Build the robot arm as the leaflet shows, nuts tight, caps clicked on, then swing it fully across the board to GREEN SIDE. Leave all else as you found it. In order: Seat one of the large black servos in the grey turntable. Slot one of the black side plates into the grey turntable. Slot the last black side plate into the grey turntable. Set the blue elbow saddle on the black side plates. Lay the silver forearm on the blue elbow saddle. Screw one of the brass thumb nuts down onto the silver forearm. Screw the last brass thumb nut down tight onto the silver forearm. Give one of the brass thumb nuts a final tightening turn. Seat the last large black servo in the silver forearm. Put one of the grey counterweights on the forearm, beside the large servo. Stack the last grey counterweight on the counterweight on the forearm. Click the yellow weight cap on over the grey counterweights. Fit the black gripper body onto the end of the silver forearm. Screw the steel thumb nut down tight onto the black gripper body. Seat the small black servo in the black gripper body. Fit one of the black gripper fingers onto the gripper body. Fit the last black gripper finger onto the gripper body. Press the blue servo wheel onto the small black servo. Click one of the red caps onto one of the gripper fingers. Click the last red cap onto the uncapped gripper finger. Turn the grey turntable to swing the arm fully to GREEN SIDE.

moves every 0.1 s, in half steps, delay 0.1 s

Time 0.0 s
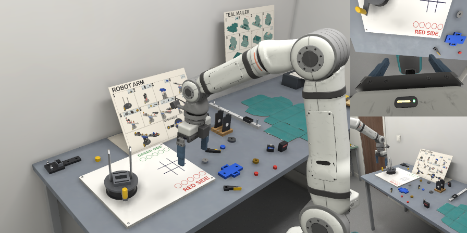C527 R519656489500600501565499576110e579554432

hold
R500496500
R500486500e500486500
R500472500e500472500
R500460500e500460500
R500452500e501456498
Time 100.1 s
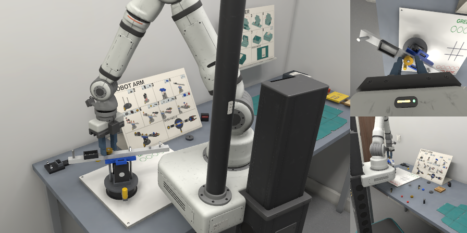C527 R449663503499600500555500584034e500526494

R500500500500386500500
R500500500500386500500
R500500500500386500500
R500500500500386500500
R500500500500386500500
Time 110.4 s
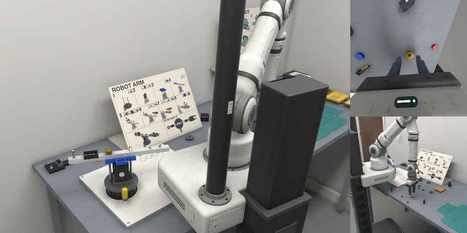C527 R591698555500600500576500435040e587547549

R500500500
hold
hold
hold
R503518499
R507534497
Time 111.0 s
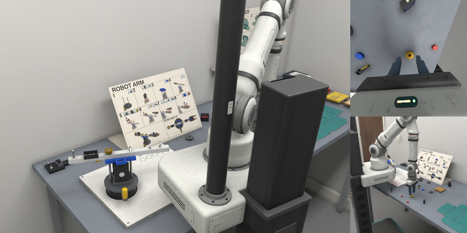C527 R591698555500600500577500436040e587547549

R504538498
R501532498501500498500
R498518499
hold
hold
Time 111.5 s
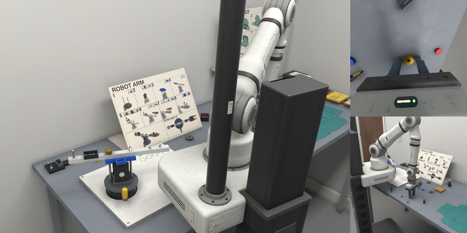C527 R591706555501600501577500436040e590554554

R500500500
R500500500500500500460
hold
hold
hold
hold
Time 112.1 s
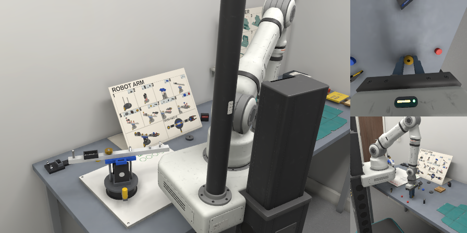C527 R591706555501600501577500436024e590554554

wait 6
R500498500
R500494500
R500480500500498500500
R496462500500490500500
R477438503500472500500
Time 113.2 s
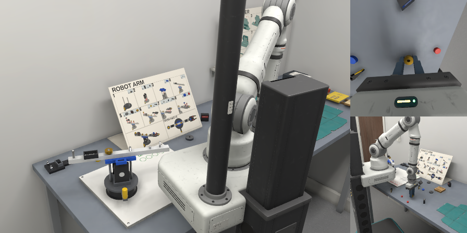C527 R591703555501600501578500437024e590553553

R452424506500452500500
R429436509500438500500
R417456510500432500500
R414470511497430501500
R417476510499430502500
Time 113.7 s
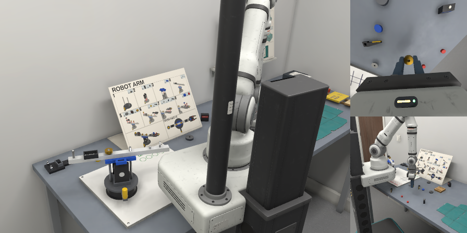C527 R575688558501600501598500482024e573538546

R420478508500430500500
R425480508502430501500
R427480505499430502500
R428480503499430502500
R431480503499430502500
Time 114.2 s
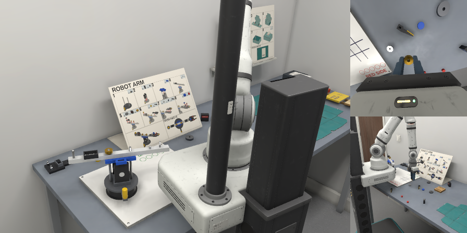C527 R555682560501600500589499545024e554532543

R434480500502430501500
R436478498502432501500
R437478497499432502500
R438480495499430502500
R439480493500430500500
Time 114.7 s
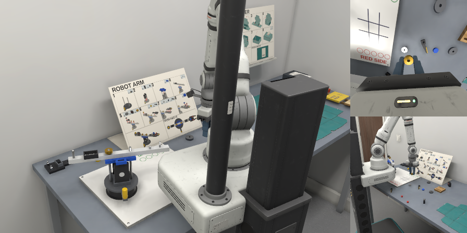C527 R537676560500600501544500590024e541528537

R440478487500430500500
R441478485499430502500
R442480484499430502500
R443480482499430502500
R443478478500432500500
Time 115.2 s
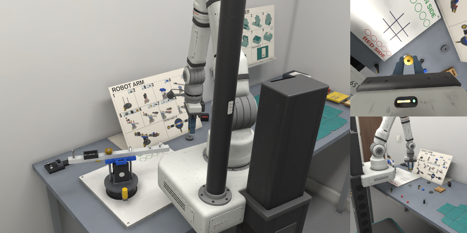C527 R521671556500600500480500598024e532524528

R443478475500432500500
R445478471499430502500
R446480470499430502500
R450480467499430502500
R450478463499430502500
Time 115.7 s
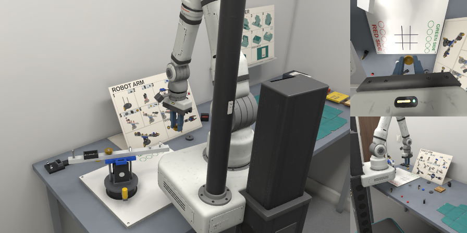C527 R506665549500600501425500566024e527521518

R449478460499432502500
R451478457499432502500
R452478452499430502500
R454478449500430500500
R453478446500430500500
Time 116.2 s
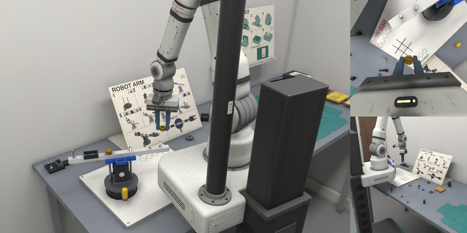C527 R492659537500600500400500508024e525519508

R452478443499430502500
R449476441499432502500
R447476437499432502500
R443474433498430499500
R440476429498432499500
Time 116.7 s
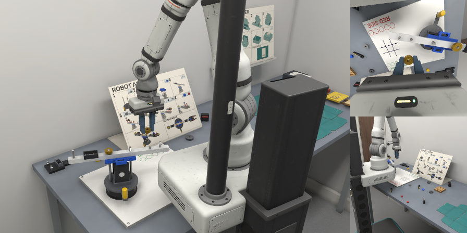C527 R479653521500600501416500446024e525517498

R442492430499438502500
R448512438499446502500
R469528463497466501500
R487534487497484501500
R498522499
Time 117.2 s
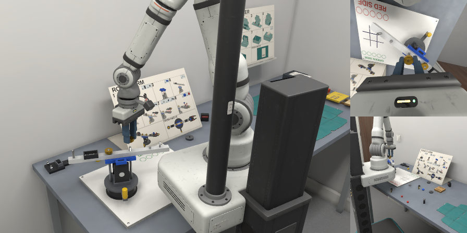C527 R466655507500600500449500414024e518518493

R500508500
hold
hold
hold
R500502500502500501500
R500508500
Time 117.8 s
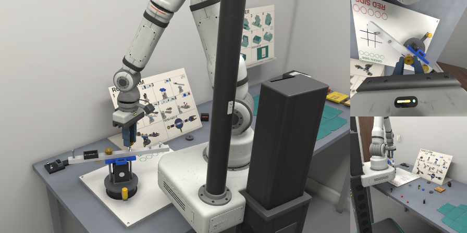C527 R466657507499600500449500414024e515520494

R500512500
R499516502
R500520500
R500520500500508500500
R500512500500546500500
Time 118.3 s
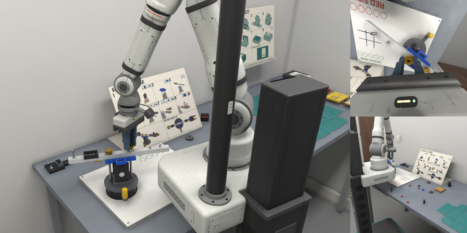C527 R466661507499600501449500414024e512521495

R500504500500588500500
R500504500501608498500
R500504500501612498500
R500504500501614498500
R502504501501614498500
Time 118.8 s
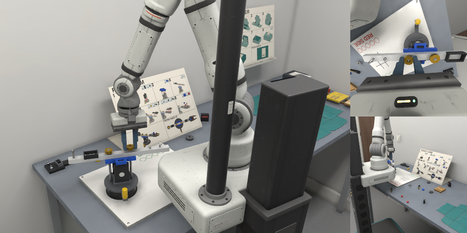C527 R466661507500600501402500479024e510521495

R502504501501614498500
R502504501501614498500
R502504501501614498500
R502504501499614497500
R502504501499614497500
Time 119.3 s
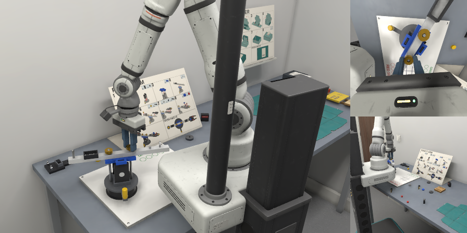C527 R466662507500600500432500574024e510522495

R502504501499614497500
R502504501501614498500
R502504501501614498500
R502504501499614497500
R502504501498614499500
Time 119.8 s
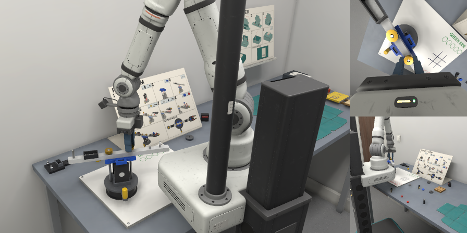C527 R466662507500600500529501596024e510522496

R503504499500614500500
R503504499501614498500
R501504498498614499500
R501504498498614499500
R501504498499614497500
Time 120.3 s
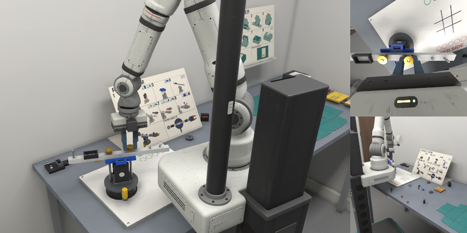C527 R466662507499600499597501524024e510522496

R501504498500614500500
R500504500500614500500
R500504500498614499500
R500504500500614500500
R500504500501614498500
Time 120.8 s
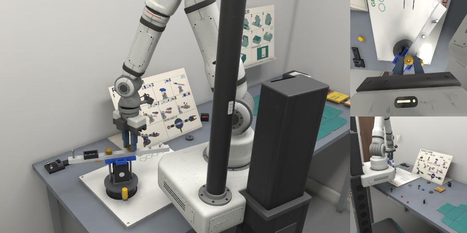C527 R466662507498600500570501429024e510521496

R500504500499614497500
R500504500500606500500
R500504500500568500500
hold
hold
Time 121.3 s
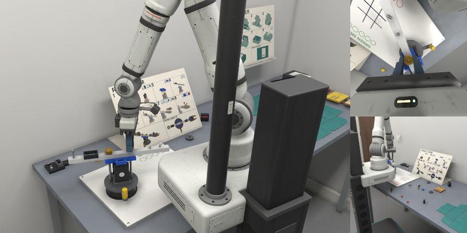C527 R466662507498600501496500400024e510521495

hold
R500502500500500500510
R500500500500494500500
R500502500500454500500
R500502500501412498500
R500500500501392498500
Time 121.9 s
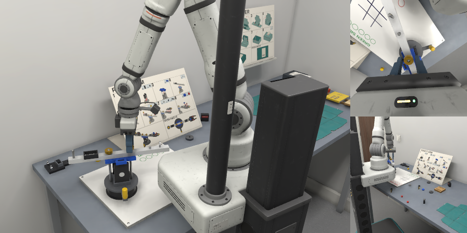C527 R466662507498600500510501400034e510522495

R500500500498388499500
R500500500498386499500
R500500500499386502500
R500498500499386502500
R502498501500388500500
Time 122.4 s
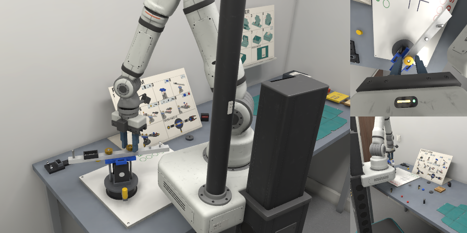C527 R466662507499600500590501456034e510522496

R500500500500388500500
R498502499500386500500
R500500500500386500500
R500500500499386502500
R500500500499388502500
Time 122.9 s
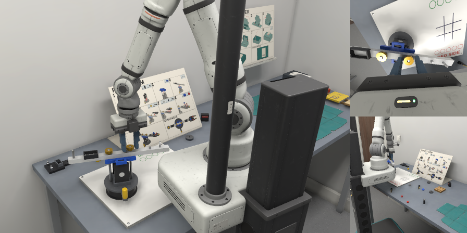C527 R466662507500600500583501555034e510522496

R500500500500388500500
R501498498500386500500
R501498498500386500500
R502500501500388500500
R502500501500388500500
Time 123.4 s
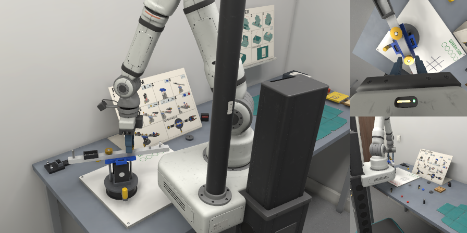C527 R466662507500600499494501600034e510522496

R500500500500386500500
R500500500500386500500
R500500500500386500500
R500500500499388502500
R500500500499388502500
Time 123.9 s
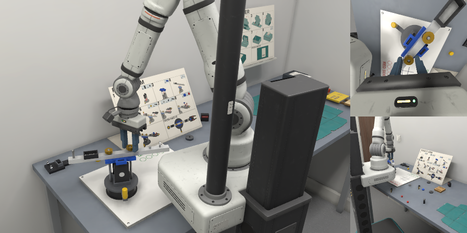C527 R466662507501600500411500545034e509522496

R500500500500388500500
R500500500500386500500
R500500500500386500500
R500498500499386502500
R500498500499394502500
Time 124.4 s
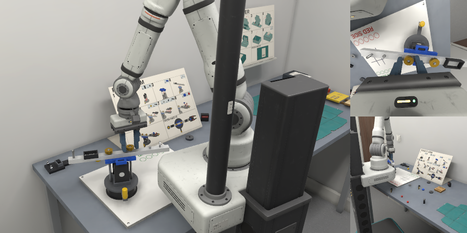C527 R466662507500600501416500446034e510522496

R499500502500434500500
R500500500500476500500
R500500500
hold
R500500500500500500466
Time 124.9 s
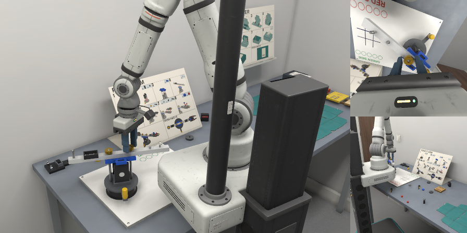C527 R466662507500600500453500412034e510522495

R500500500
hold
hold
R500500500500508500500
R500500500500548500500
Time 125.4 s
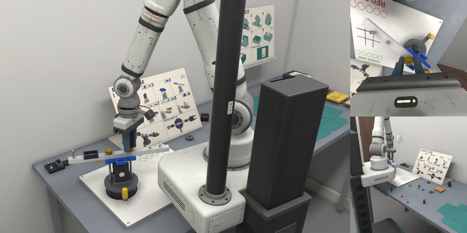C527 R466662507500600500453500412026e510522496

R500500500500588500500
R500500500501608498500
R500500500501612498500
R502500501500614500500
R502500501501614498500
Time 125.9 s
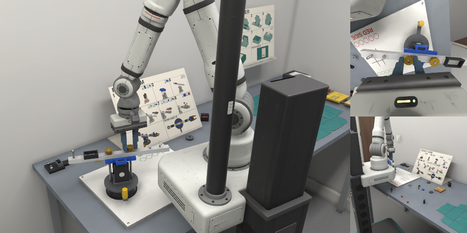C527 R466662507500600500406500467026e510522496

R502500501501614498500
R502500501501612498500
R502500501501612498500
R502500501501614498500
R500500500500614500500
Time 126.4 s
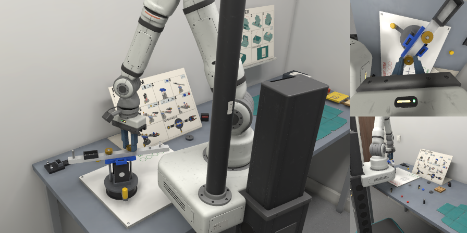C527 R466662507500600500424500565026e510522496

R501500498500614500500
R501500498498612499500
R501500498498612499500
R500500500501614498500
R500500500498614499500
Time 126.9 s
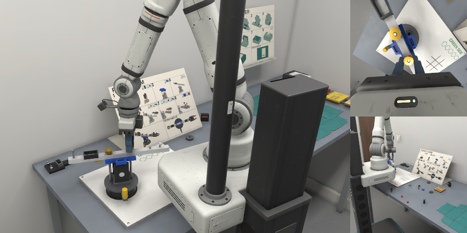C527 R466662507499600500517501598026e510522496

R500500500500614500500
R500500500500614500500
R500500500500612500500
R500500500500612500500
R500500500500614500500
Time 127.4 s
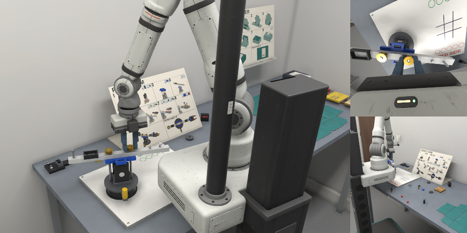C527 R466662507499600500594501535026e510522496

R500500500501614498500
R500500500501612498500
R500500500500612500500
R500500500500614500500
R500500500500614500500
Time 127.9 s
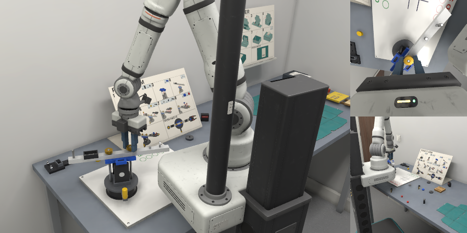C527 R466662507499600500578501437026e510522496

R500500500500614500500
R500500500500606500500
R500500500500568500500
hold
hold
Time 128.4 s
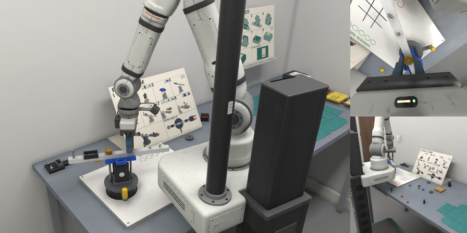C527 R466662507499600501497501400026e510522496

hold
R500500500500500500510
R500500500500500500509
hold
hold
R500500500500476500500
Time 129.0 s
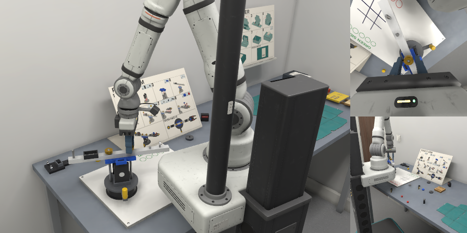C527 R466662507499600501496501400035e510522496

R500500500500432500500
R500500500500398500500
R500500500500388500500
R500500500500386500500
R500500500498386499500
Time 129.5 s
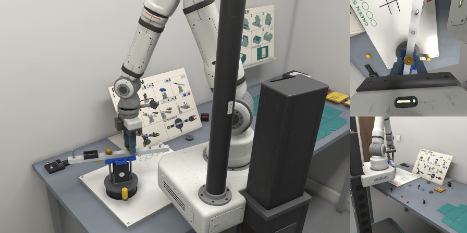C527 R466662507499600501556501417035e509522496

R500500500498386499500
R500498500499388502500
R500498500499388502500
R503500499500386500500
R500500500500386500500
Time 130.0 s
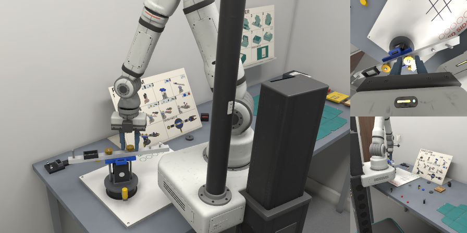C527 R466662507499600500600501506035e510522496

R500500500500386500500
R500500500500388500500
R500500500500388500500
R500500500500386500500
R500500500500386500500
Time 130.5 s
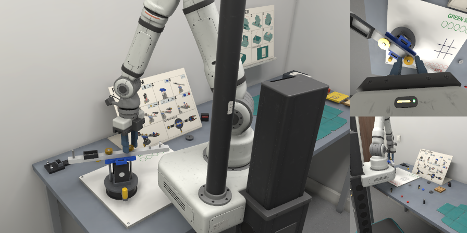C527 R466662507500600500545500589035e509522496

R500500500500386500500
R500498500497388501500
R500498500498388499500
R502500501500386500500
R500500500499386502500
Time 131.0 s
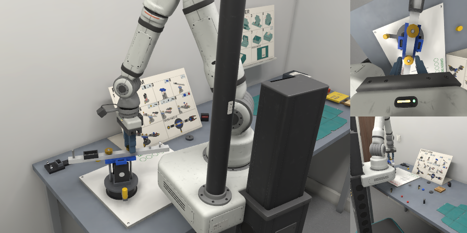C527 R466662507500600499446501584035e509522496

R500500500499388502500
R500500500500388500500
R500500500500386500500
R500500500499386502500
R502500501499388502500
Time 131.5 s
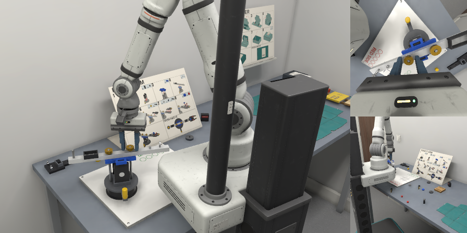C527 R466663507501600500400501495035e509522496

R500500500500388500500
R498498499500386500500
R500498500499412502500
R502500501499456502500
hold
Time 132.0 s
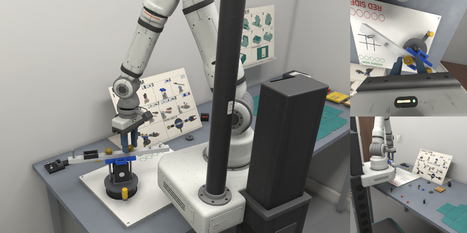C527 R466662507500600500448500415035e509522496

hold
hold
R500498500500500500465
hold
R500500500
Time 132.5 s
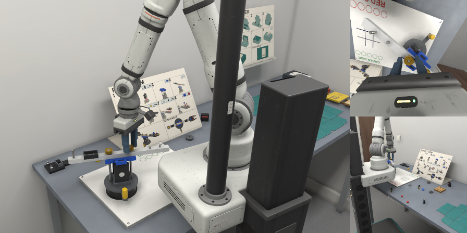C527 R466662507500600500453500412033e509522496

hold
hold
hold
R500500500500526500500
R500500500500570500500
R500500500501600498500
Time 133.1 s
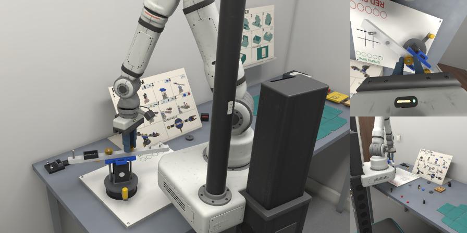C527 R466662507500600500447500415025e509522496

R500500500501612498500
R502500501501614498500
R502500501500614500500
R502500501501612498500
R500500500501612498500
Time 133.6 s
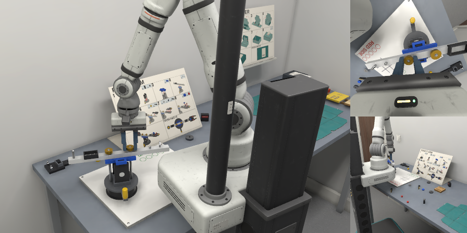C527 R466662507500600500400500498025e509522496

R501500498501614498500
R501500498501614498500
R501500498500612500500
R501500498500612500500
R500500500500614500500
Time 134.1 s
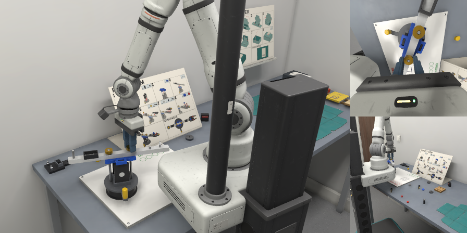C527 R466662507500600500447500585024e509522496

R500500500500614500500
R500500500501614498500
R500500500501614498500
R500500500500612500500
R500500500500612500500
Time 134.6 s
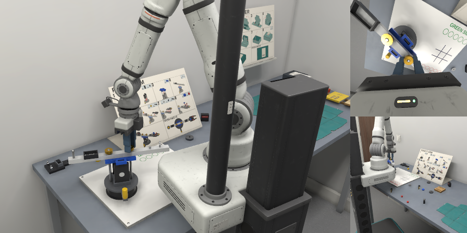C527 R466662507500600500547501588024e509522496

R500502500500614500500
R500502500500614500500
R500502500500614500500
R500502500500614500500
R502502501501612498500
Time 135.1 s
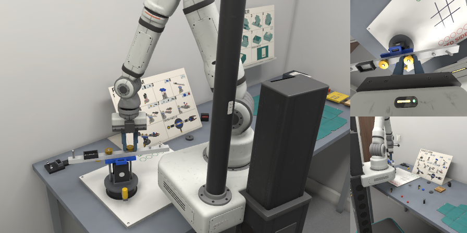C527 R466663507499600500600501504024e509522496

R502502501501612498500
R502502501500614500500
R502502501500614500500
R502502501500614500500
R502502501498614499500
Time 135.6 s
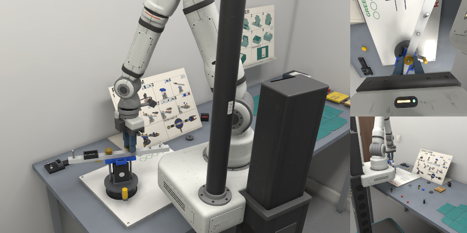C527 R466663507499600501554501416024e509522496

R502502501498588499500
R502502501500544500500
hold
hold
hold
